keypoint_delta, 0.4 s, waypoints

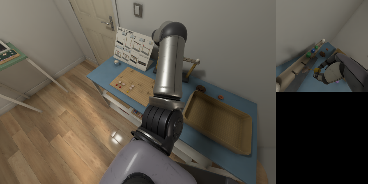R 238 458 605, 16 95 26, 91 -4 -42, 6, tips 14 25 104, 13 49 106, 6 37 57, -8 34 51. Base. Head -55 58. Camera 1490, 0 85 53, 100 0 0

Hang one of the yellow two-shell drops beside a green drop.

R512504526504499498494500503t500506499i501493498m500500501r500500501 B500500500
